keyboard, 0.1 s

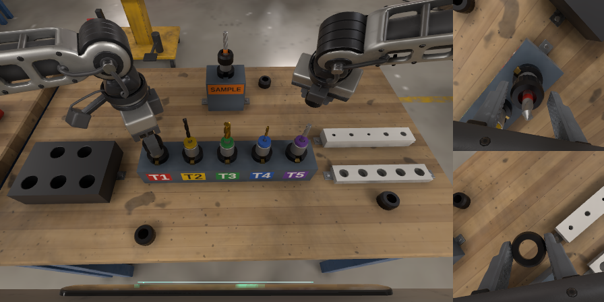R 208 363 386, 23 88 43, 89 0 -46, 41. L -163 388 279, 0 100 0, -48 0 88, 52. Base. Head 0 57. Camera 517, 0 84 54, 100 0 0

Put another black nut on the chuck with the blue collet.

R> a17 r7 s14 x10 L> q12
